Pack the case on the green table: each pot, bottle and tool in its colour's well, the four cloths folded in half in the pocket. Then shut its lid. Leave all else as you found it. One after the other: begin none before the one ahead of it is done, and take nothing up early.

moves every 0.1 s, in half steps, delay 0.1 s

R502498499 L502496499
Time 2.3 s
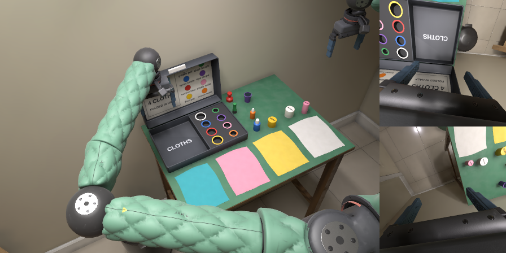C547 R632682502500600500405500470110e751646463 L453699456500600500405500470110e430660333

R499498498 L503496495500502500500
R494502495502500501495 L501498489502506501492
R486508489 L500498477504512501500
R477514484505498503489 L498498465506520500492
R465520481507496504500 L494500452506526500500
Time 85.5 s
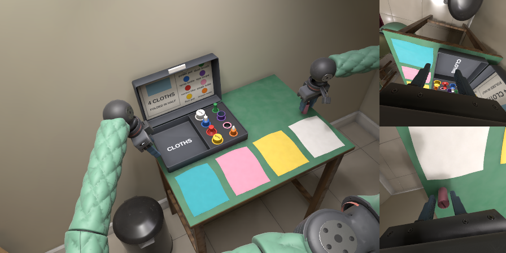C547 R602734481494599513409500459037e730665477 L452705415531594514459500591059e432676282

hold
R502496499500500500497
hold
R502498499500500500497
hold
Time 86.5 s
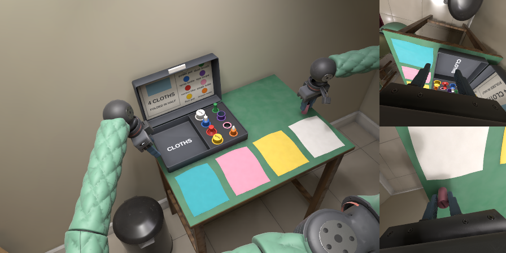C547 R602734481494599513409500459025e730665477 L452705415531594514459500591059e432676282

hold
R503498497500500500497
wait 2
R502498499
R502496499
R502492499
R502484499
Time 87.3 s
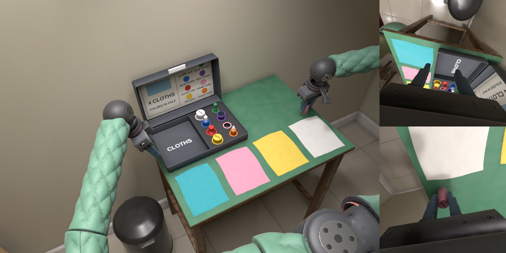C547 R602734481495599513409500459024e730665477 L452705415531594514459500591059e432676282

R502470499
R502456499
R502442499e498472499
R499430498e491462498
R488422495
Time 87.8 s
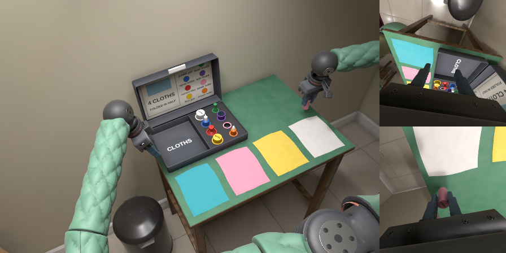C547 R602725481494599513409500459024e731661477 L452705415531594514459500591059e432676282

R472426491
R448450486
R428478483
R419494480e408490529
R415498479e402490527
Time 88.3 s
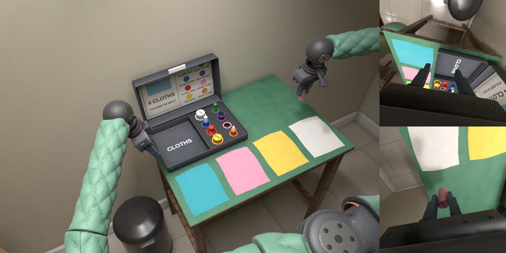C547 R591711479495599513409500459024e720653479 L452705415531594514459500591059e432676282

R417498479e405494524
R419498480e408502521
R417496479e405500517
R417498480e404500514
R415496479e405500511
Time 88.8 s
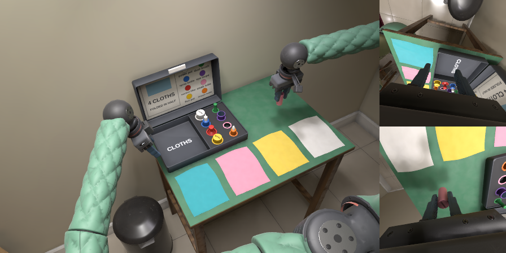C547 R569711474495599513409500459024e697651484 L452705415531594514459500591059e432676283

R417496480e404502507
R419498480e407504504
R419498480e406502500
R417498479
R417496479
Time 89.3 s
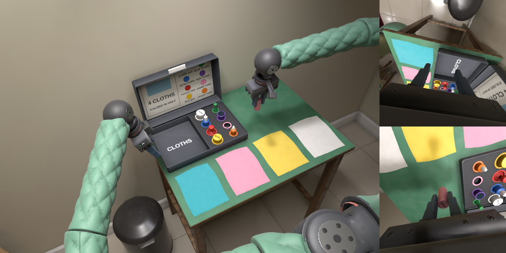C547 R546711468495599512409501459024e673649485 L452705415531594514459500591059e432676283

R417496479
R420498482e411504488
R424506483
R435514484
R457532488
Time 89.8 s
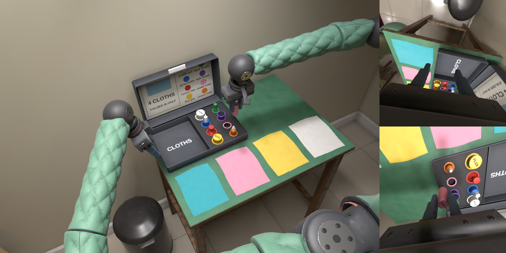C547 R524712463495599513409501459024e651650482 L452705415531594514459500591059e432676283

R482542495
R497540497
R501532498
R501520498
R502512499e489510499
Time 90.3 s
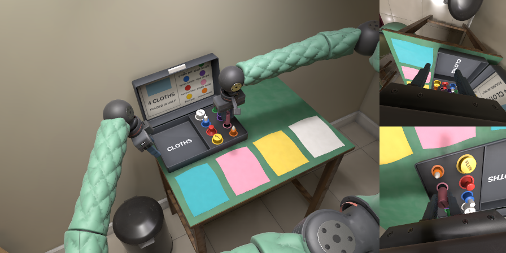C547 R518722462495599513409500459024e644656482 L452705415531594514459500591059e432676283

hold
hold
hold
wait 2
R503498497
R505500496
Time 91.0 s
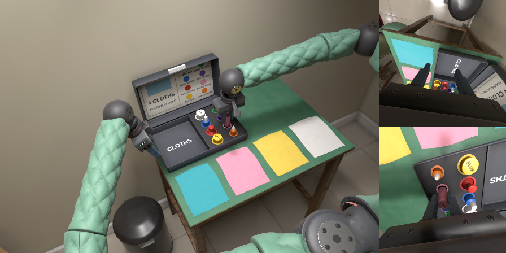C547 R518724462495599513409500459024e644656482 L452705415531594514459500591059e432676283

R504502499
R502504499
R502506499
R503508497
R503510497
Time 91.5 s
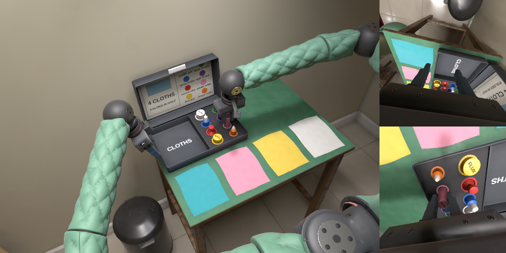C547 R518725462495599513409500459024e644657482 L452705415531594514459500591059e432676283

R502510499
R502508499
R502504499
R502502499
R502500499
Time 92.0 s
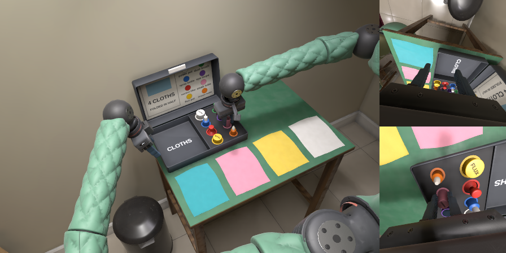C547 R518728461495599513409500459024e644659482 L452705415531594514459500591059e432676283

hold
hold
R501498498500500500512
hold
hold
hold
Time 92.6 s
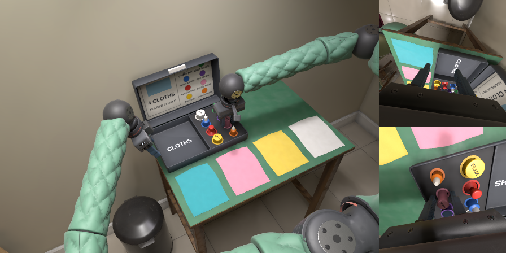C547 R518729461495599513409500459036e644659482 L452705415531594514459500591059e432676283

R504496499
hold
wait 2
R502490499 L503498497
R502480499 L505500494
R502462499 L510502491
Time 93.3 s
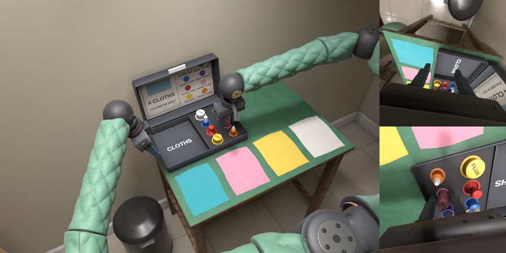C547 R518728461495599513409500459036e644659482 L452705415531594514459500591059e432676282

R501450498501498502500e494480495 L513502488499500502500
R500442487501494502500e492476494 L516506485
R498442478500488500500e488480493 L520508482499500502497
R494456473501478502500e486488494 L519510480499500502500
R493476471501470502503 L519510480499500504496
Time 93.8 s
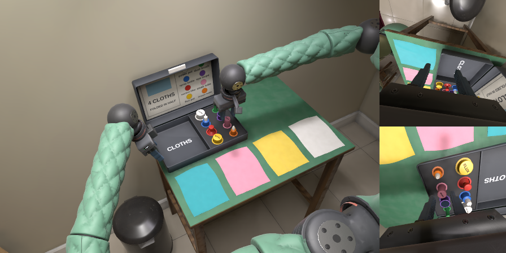C547 R518717459493599513411500455036e645652481 L455707412530594514459500591059e432676280

R493492469501464502500 L522510481
R492496465501464502500 L522510481499500502500
R491498461501462502500 L521510479499500502500
R492498459501464502500 L519510480499500502500
R493498460501464502500 L519508480499500502497
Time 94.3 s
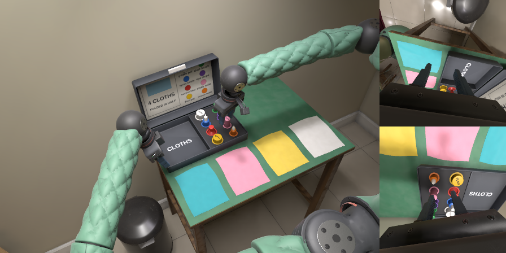C547 R515714451488599510429499429039e643653481 L460711407527595513459500591055e434678276

R492498459501462504500e480514497 L519510480499500502496
R490498459501462504500e478512496 L521510479499500504500
R491496461501464502503e478512496 L522510481
R493498460501464502500e480516497 L520510482499500502500e501510496
R493498460501464502500 L520510482497500503500
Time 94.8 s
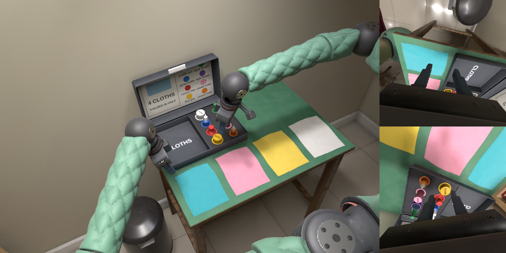C547 R513714440483598506457498410039e640655481 L464715402525596512459499591051e435678271

R493500460501464502500 L520508482
R493498460501464502500 L521510479499500502496
R493498460501464504500 L519512480499500504500
R492496459501464504500 L520514482499500504495
R492496459501464502503 L518514484
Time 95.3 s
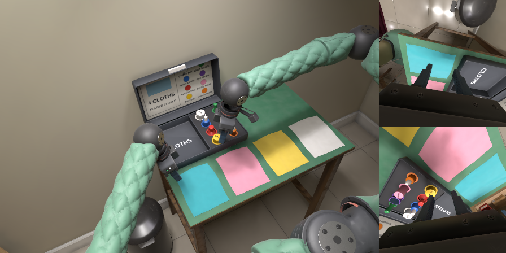C547 R510714430480598501489499401042e637658480 L469718397522597510459500591048e436680268

R492498459501464502500e473516493 L518516484499500502500
R493500460501464502500e475512493 L516518485
R493500460501464502500 L517518487
R493502460501464502500 L516520489
R491504461501466502500 L514522492
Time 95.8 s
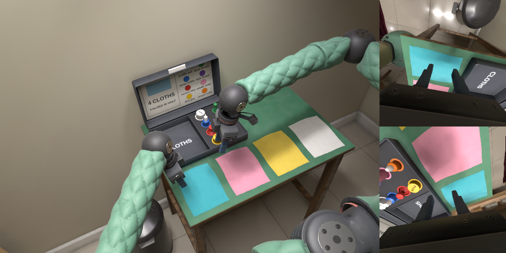C547 R508715420479598495522499402045e632660479 L473724393520597509458500591046e437681265

R487514454501472502500 L514524492
R479524444501482502500 L514522492
R473538437 L512522492
R470550440 L513522494
R476556455e453530481 L513520494
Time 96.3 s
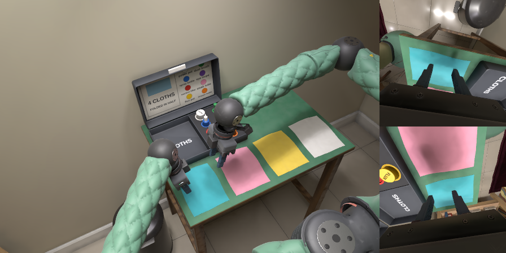C547 R503720407480597491542500409045e623666476 L476730392520597509458500591046e438681264

R488554472e472530489 L511516495
R496548487e484532494 L509514495e500502500
R500538494e488530495 L508510498
R501528498e493524498 L505506496e499508502
R502512499e496516499 L503500497
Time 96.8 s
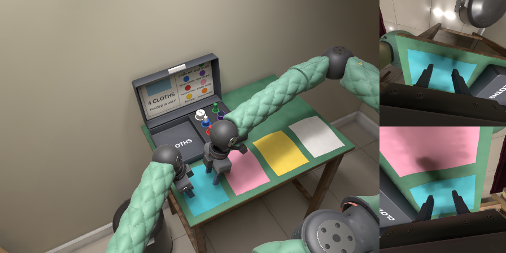C547 R499735400480597491541500409045e617672473 L479736391520597509458500591046e438682263

Re496508499 Le498492507
R504502499
hold
hold
hold
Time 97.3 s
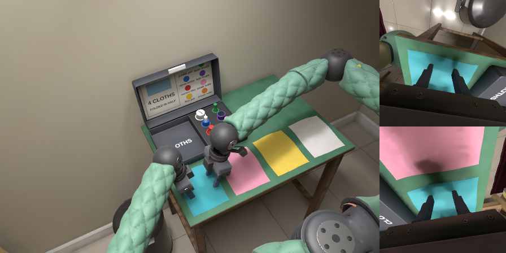C547 R499737400480597491541500409045e616673473 L479736390520597509458500591046e438682263

hold
L502500499
R502500499 L500502500
R501502498 L500504500
R503504497 L501504498
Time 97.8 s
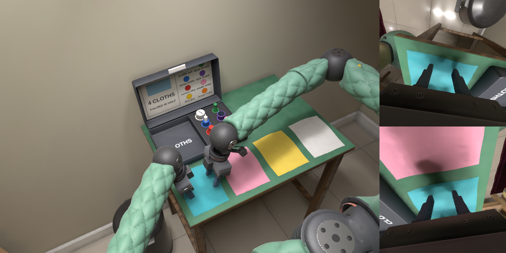C547 R499737400480597491541500409045e616674473 L478737391520597509458500591046e438682263

R503506497 L501506498
R502508499 L502506499
R502508499 L502506499
R502506499 L501506498
R503504497 L503506497
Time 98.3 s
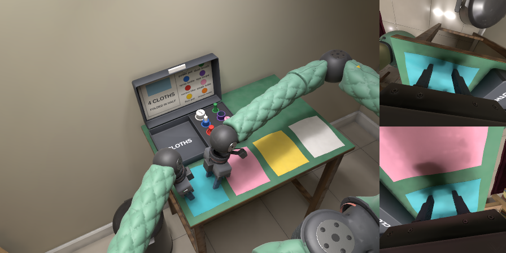C547 R499739400480597491541500409045e616675473 L478739390520597509458500591046e438682263

R503504497 L503504497
hold
L502500499
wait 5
R502500499500498500495 L502500499500500500494
hold
R502500499500500500500
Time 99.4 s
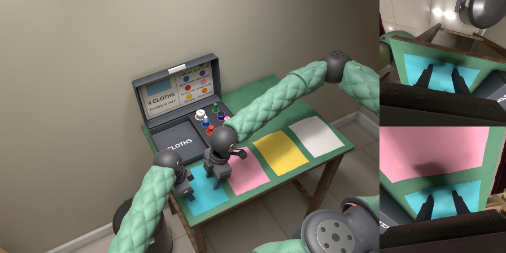C547 R499740400480597491542500409045e616676473 L478740390520597510458500591046e438682263

hold
hold
hold
R502500499500500500495 L503500497500500500494
hold
hold
